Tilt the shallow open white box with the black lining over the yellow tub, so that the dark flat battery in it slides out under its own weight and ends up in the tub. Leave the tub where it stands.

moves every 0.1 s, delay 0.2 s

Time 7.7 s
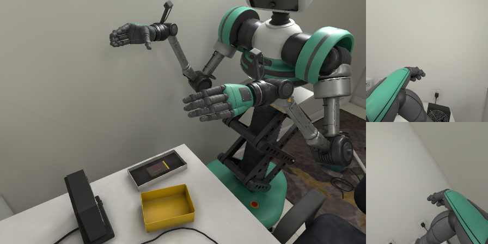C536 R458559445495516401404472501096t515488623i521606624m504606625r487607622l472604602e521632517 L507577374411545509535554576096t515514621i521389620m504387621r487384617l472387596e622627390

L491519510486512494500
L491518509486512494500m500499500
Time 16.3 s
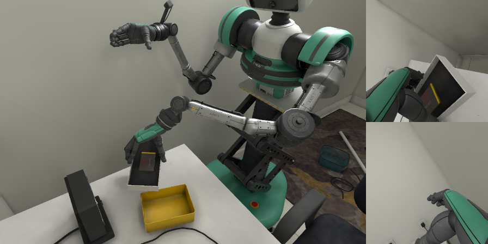C536 R458559445495516401404472501096t515488623i521606624m504606625r487607622l472604602e521632517 L470639390497595468600504503096t515512623i521396625m504404625r487404622l473409608e578601385

L494496492502482499500
L494496493502482499500
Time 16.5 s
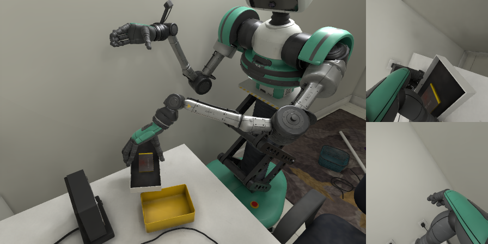C536 R458559445495516401404472501096t515488623i521606624m504606625r487607622l472604602e521632517 L468639389502595469599504516096t515512623i521396625m504404625r487404622l473409608e575600387

L493496493502483500500
L494497493502484500500
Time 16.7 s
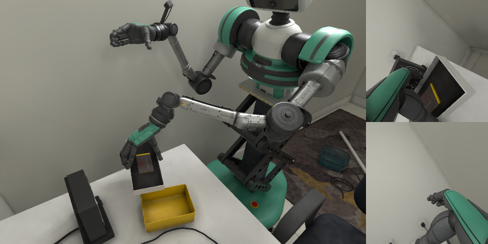C536 R458559445495516401404472501096t515488623i521606624m504606625r487607622l472604602e521632517 L467638387507596472595502530096t515512623i521396625m504404625r487404622l473408608e572599389

L495497494502486499500
L496496496501489500500
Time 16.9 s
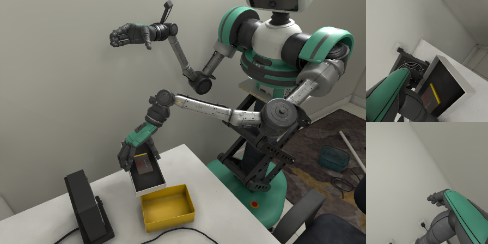C536 R458559445495516401404472501096t515488623i521606624m504606625r487607622l472604602e521632517 L466638385510596474591502542096t515512623i521396625m504404625r487404622l473408608e568598392

L497497497501493500500
L499499498
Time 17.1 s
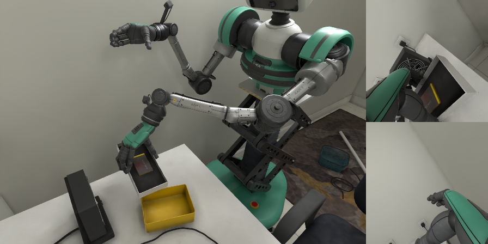C536 R458559445495516401404472501096t515488623i521606624m504606625r487607622l472604602e521632517 L465637384513596477585500552096t515512623i521396625m504404625r487404622l473408608e564595396

L500499500500499500500t499483504i501507502m501506500r500503500
hold
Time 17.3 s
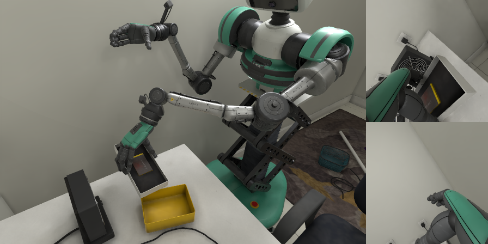C536 R458559445495516401404472501096t515488623i521606624m504606625r487607622l472604602e521632517 L465637384514597479584500554096t515512623i521396625m504404625r487404622l473408608e563595397

hold
L500497497502498502500
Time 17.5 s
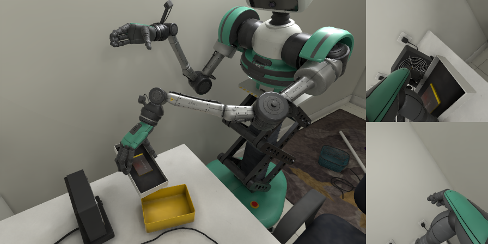C536 R458559445495516401404472501096t515488623i521606624m504606625r487607622l472604602e521632517 L465637384514597478584500555096t515513623i521395625m504404625r487404622l473408608e563595397

L500494494506496505500i499506502m500505500
L501491492509495508500
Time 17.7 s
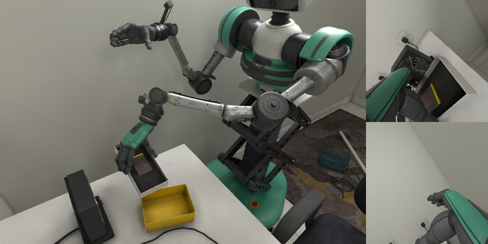C536 R458559445495516401404472501096t515488623i521606624m504606625r487607622l472604602e521632517 L465637384514597479583500555096t515514622i522396625m504404626r487405622l473408608e563595397

L501490490511493510500
L501489489512492510500
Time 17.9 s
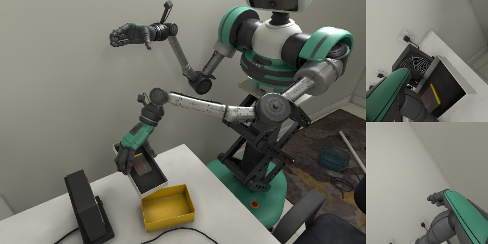C536 R458559445495516401404472501096t515488623i521606624m504606625r487607622l472604602e521632517 L464635382508599486581501559096t515513623i521396625m504404626r487404621l473408608e565596395

L501488489513492511500
L501488489513492511500
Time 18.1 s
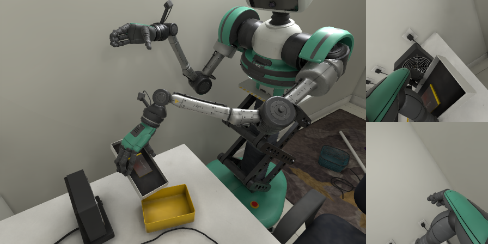C536 R458559445495516401404472501096t515488623i521606624m504606625r487607622l472604602e521632517 L464634380503600493578502563096t515513623i521396625m504404626r487404621l473408608e566596393

L502489488513492511500
L503490488512492512500e516507488
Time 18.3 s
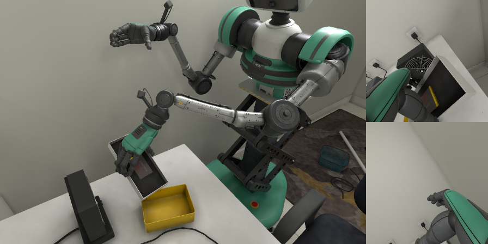C536 R458559445495516401404472501096t515488623i521606624m504606625r487607622l472604602e521632517 L464631378495600503574502567096t515513623i521396625m504404626r487404621l473408608e569597391

L505492488512493513500
L506492488512493513500
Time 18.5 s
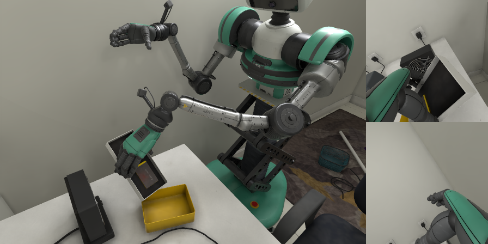C536 R458559445495516401404472501096t515488623i521606624m504606625r487607622l472604602e521632517 L464629376486598511569502572096t515513623i521396625m504404626r487404621l473408608e572599389

L508493489512493513500
L509494489511493513500
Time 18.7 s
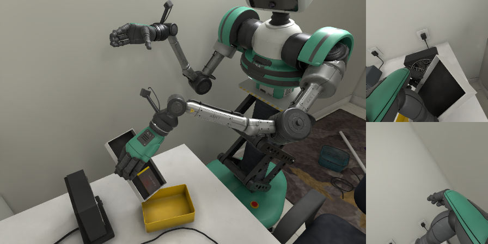C536 R458559445495516401404472501096t515488623i521606624m504606625r487607622l472604602e521632517 L465627373473594520564502577096t515513623i521396625m504404626r487404621l473407608e578602386

L510496488511493514500
L511497489510494514500
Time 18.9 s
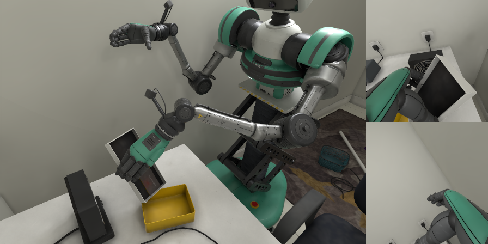C536 R458559445495516401404472501096t515488623i521606624m504606625r487607622l472604602e521632517 L466626372465590525561502579096t515513623i521396625m504404626r487404621l473407608e580604385

L512497489510494514500
L512497489510494514500
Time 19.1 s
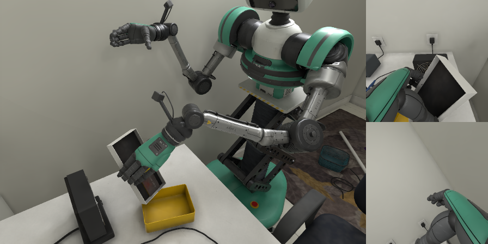C536 R458559445495516401404472501096t515488623i521606624m504606625r487607622l472604602e521632517 L468625369454584530556502583096t515513623i521396625m504404626r487404621l473407608e585607384

L512499490510494514500
L512499491509495514500
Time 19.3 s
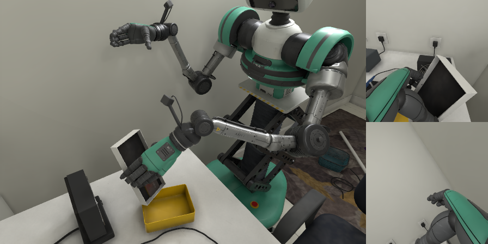C536 R458559445495516401404472501096t515488623i521606624m504606625r487607622l472604602e521632517 L470624367444576533552502585096t515513623i521396625m504404626r487404621l473407608e590611383

L513500491509496514500e525512500
L513500491509498514500
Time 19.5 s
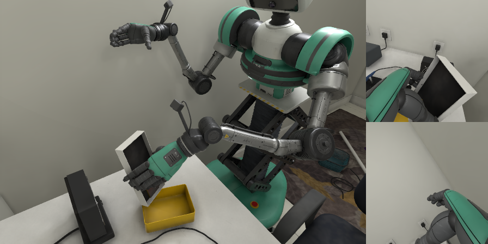C536 R458559445495516401404472501096t515488623i521606624m504606625r487607622l472604602e521632517 L472624365435567535549501587096t515513623i521396625m504404626r487404621l473407608e596615383

L513501491508498513500
L513502493507499513500
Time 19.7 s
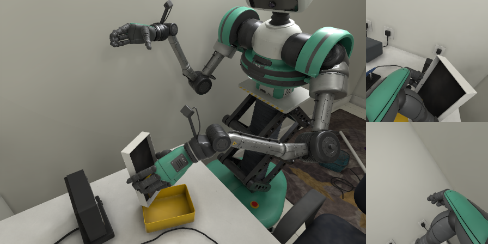C536 R458559445495516401404472501096t515488623i521606624m504606625r487607622l472604602e521632517 L475623363427558538546500589096t514513623i521396625m504404625r487404621l473407608e601617383

L513502494507500513500
L512502494507500513500t500482504i500506502m501506500r501504501
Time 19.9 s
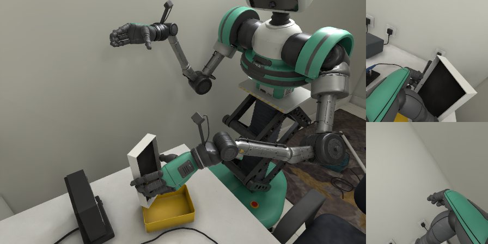C536 R458559445495516401404472501096t515488623i521606624m504606625r487607622l472604602e521632517 L477623362422548540545500589096t514513623i521396625m504404625r487404621l473407608e606620384

L512502494506500512500
L510502495505500509500
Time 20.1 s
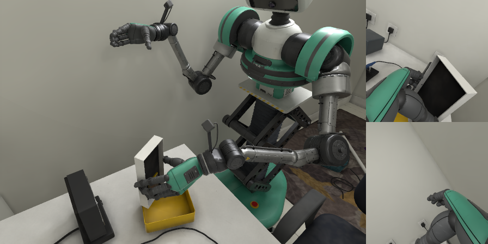C536 R458559445495516401404472501096t515488623i521606624m504606625r487607622l472604602e521632517 L480623360418538542545500589096t514513623i521396625m504404625r487404621l473407608e610621385

L507501496504500506500
L503501498502500504500
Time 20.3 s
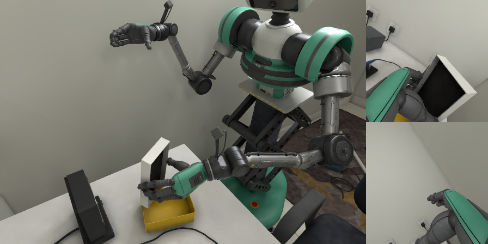C536 R458559445495516401404472501096t515488623i521606624m504606625r487607622l472604602e521632517 L483624359414528543545500589096t515511623i521395625m504404626r488404622l473407608e615623385

hold
hold
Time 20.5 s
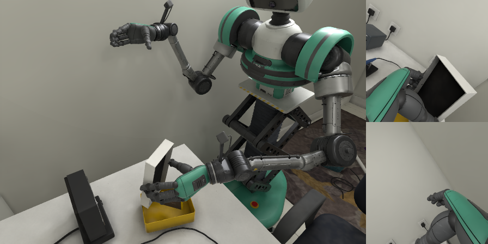C536 R458559445495516401404472501096t515488623i521606624m504606625r487607622l472604602e521632517 L483624358414525544545500589096t515511623i521395625m504404626r488404622l473407608e616622385

hold
hold
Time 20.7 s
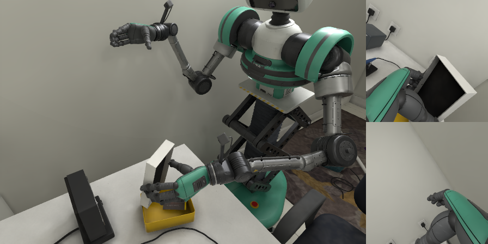C536 R458559445495516401404472501096t515488623i521606624m504606625r487607622l472604602e521632517 L483624358413524544545500589096t515511623i521395625m504404626r488404622l473407608e616622385

hold
L498498503498502497500
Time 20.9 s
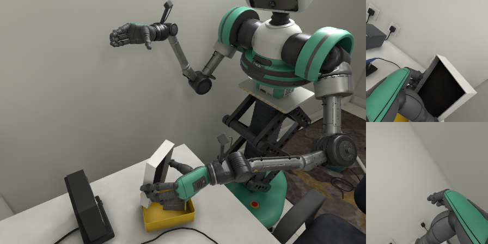C536 R458559445495516401404472501096t515488623i521606624m504606625r487607622l472604602e521632517 L483624358413524544545500589096t515511623i521395625m504404626r488404622l473407608e616622385

L495497506495505494500t501484504m500507500r500503501
L492496508493508492500
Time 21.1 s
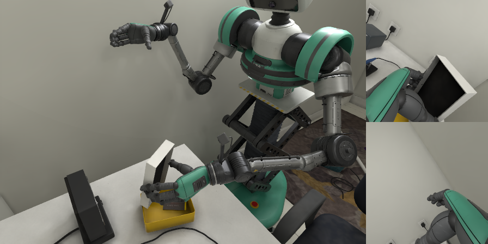C536 R458559445495516401404472501096t515488623i521606624m504606625r487607622l472604602e521632517 L483624359414525544545500589096t515511623i521395625m504404626r488404622l473407608e616622385

L490497510491509490500
L489495511489510489500t500483504r500501500
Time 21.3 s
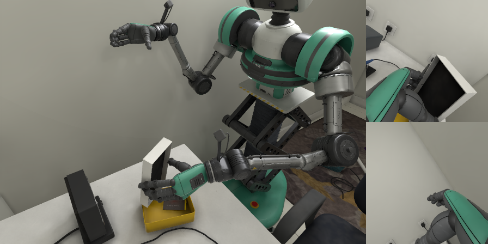C536 R458559445495516401404472501096t515488623i521606624m504606625r487607622l472604602e521632517 L482623360417531547549502587096t515512623i521395625m504404626r488404622l473407608e615620383

L489495512489511489500
L489495512489511488500
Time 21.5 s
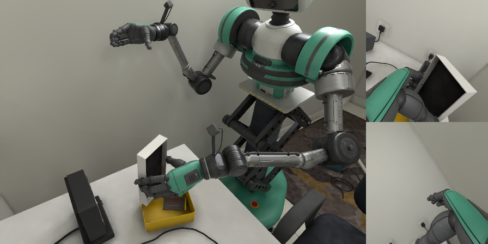C536 R458559445495516401404472501096t515488623i521606624m504606625r487607622l472604602e521632517 L480623362423541550556503583096t516513623i521395625m504404626r487404622l473407608e613617380

L488495513489511488500
L489496512489511489500
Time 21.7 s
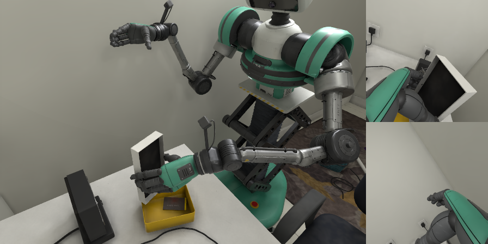C536 R458559445495516401404472501096t515488623i521606624m504606625r487607622l472604602e521632517 L478623365432551552563505578096t516512623i521395625m504404626r487404622l473407608e609613378

L490497512488512491500
L492498513487512492500
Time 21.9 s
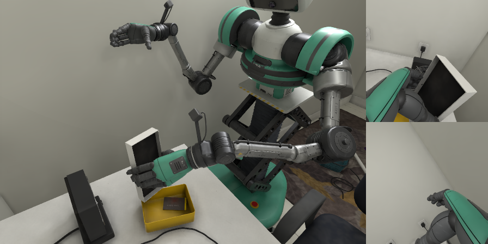C536 R458559445495516401404472501096t515488623i521606624m504606625r487607622l472604602e521632517 L475622368443563553571505570096t516512623i521395625m504404626r487404622l473407608e602608376

L493499513487512494500
L495501513487513495500
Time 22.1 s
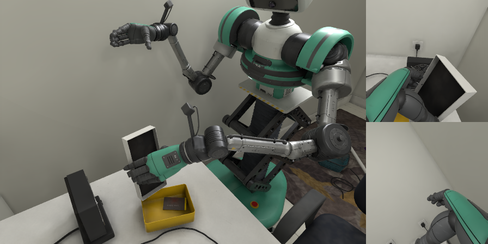C536 R458559445495516401404472501096t515488623i521606624m504606625r487607622l472604602e521632517 L474622370450569552576506564096t516512623i521395625m504404626r487404622l473407608e600607376

L496502512487513496500
L498502512487513498500
